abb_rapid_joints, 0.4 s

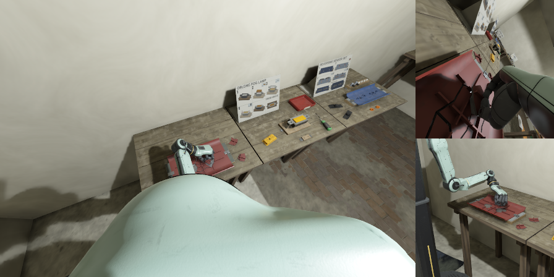R joints -2 7 87 -49 -103 71, 475 -144 58, -30 -19 -93, 16 -98 15, 0, tips 22 46 128, 25 63 131, 8 54 76, -14 51 67. Torso joints 822. Camera 97 -21 929, 52 -16 -84, -30 -96 0
MoveAbsJ [-2.3,6.7,86.9,-48.6,-102.6,70.8], vmax, fine, tool0;
g_MoveTo 0.0;
Set_thumb [21.8,45.6,128.2];
Set_index [25.1,63.2,130.7];
Set_middle [8.2,54.0,75.6];
Set_ring [-13.8,51.4,67.3];
Set_torso [822.3];

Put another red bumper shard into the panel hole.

MoveAbsJ [0.3,9.1,82.1,-47.4,-105.6,75.6], vmax, fine, tool0;
g_MoveTo 0.4;
Set_thumb [23.4,54.7,123.8];
Set_index [26.8,54.0,125.3];
Set_middle [8.2,54.0,75.5];
Set_ring [-13.7,51.0,67.5];
